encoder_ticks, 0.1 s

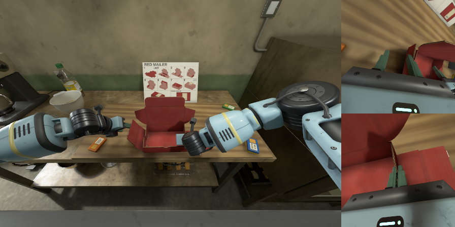R joints 108 18 -128 110 -147 65 -63, 502 -78 917, 68 3 -73, 4 -100 0, 3. L joints 78 61 -76 120 -127 58 -106, 498 227 992, 55 -27 -79, 6 -93 36, 48. Torso joints 497. Base. Head 0 42. Camera 124 0 1428, 74 0 -67, 0 -100 0
3277,2254,593,3305,375,2791,1331,3,2936,2737,1181,3414,604,2708,848,48,497,0,0,2048,2048,2526

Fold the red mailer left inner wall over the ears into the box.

3277,2253,593,3300,385,2785,1323,2,2967,2674,1174,3432,552,2816,891,66,497,0,0,2048,2048,2526
